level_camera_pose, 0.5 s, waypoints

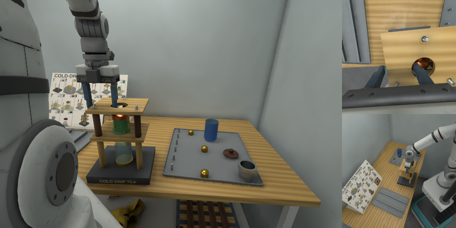R -213 176 518, -1 100 0, 100 1 -2, 68. Base. Camera 414, 1 37 93, 100 -2 0
R447544379499600500600501498068 B500500500

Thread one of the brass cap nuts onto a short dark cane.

R451538381499600500600501500068
